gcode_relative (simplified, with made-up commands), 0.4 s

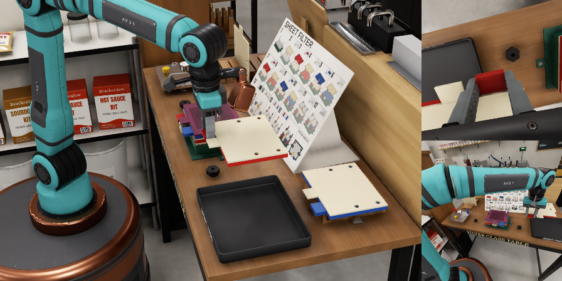R 375 -546 164, 1 1 -100, 18 98 1, 35. Camera -73 -1692 897, 31 79 -52, 92 -39 -4

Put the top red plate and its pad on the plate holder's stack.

G91 G1 X56.8 Y-65.0 Z-24.4 A0.0 B0.0 C0.0 S1.4
